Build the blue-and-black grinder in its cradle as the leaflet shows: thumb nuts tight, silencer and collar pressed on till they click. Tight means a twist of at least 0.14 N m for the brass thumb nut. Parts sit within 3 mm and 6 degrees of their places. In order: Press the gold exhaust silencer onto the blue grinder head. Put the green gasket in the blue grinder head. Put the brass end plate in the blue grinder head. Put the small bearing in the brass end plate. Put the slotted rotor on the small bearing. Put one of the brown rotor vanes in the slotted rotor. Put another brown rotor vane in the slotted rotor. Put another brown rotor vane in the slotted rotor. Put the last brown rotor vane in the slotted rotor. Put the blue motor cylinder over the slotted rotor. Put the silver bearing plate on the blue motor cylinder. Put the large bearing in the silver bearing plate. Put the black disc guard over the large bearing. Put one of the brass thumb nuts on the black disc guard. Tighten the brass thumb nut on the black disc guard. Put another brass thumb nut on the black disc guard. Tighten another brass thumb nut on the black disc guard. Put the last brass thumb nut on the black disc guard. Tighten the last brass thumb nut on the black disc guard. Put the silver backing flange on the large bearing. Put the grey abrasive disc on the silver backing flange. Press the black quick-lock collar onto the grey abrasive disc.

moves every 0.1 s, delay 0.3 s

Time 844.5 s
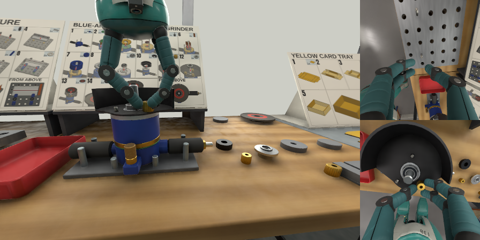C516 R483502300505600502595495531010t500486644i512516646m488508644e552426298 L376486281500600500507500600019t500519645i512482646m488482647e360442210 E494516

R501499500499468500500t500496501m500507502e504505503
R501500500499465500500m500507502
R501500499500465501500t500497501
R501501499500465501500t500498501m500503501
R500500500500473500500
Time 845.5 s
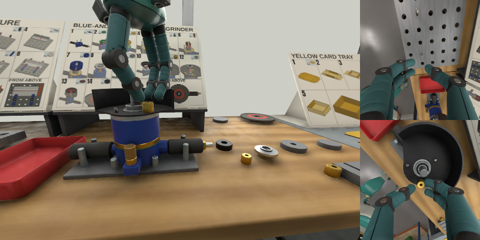C516 R483500300502600505544495589017t500482645i512517646m488516646e555429299 L376486281500600500507500600019t500519645i512482646m488482647e360442210 E494516

R500493500
R500486500
R500483500
R500484500
R500490501
hold
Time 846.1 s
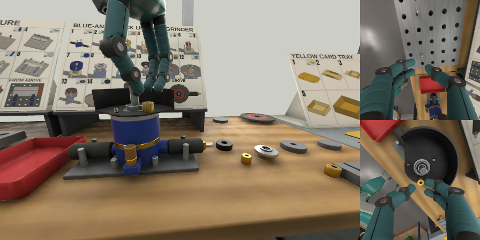C516 R483497300502600505545495589018t500482646i512517646m488517646e556428298 L376486281500600500507500600019t500519645i512482646m488482647e360442210 E494516

R500500500
hold
R501498500500499500500t500497500i500502500m500503500
R505486500500495500500
R511476501500489500500
R522484502500479500500
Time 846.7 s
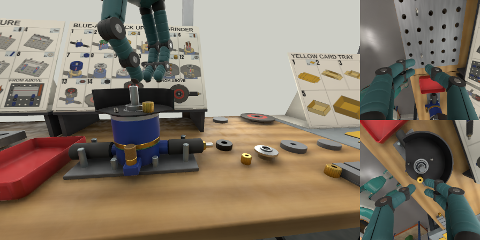C516 R483493300502600505545495589018t500482646i512517646m488517646e556426298 L376486281500600500507500600019t500519645i512482646m488482647e360442210 E494516

R533500503499470500500e535507499
R538512503499466500500e540513499
R538516503499465500500e541518499
R537518503500464500500e539519497
R537519503500464500500e539519494
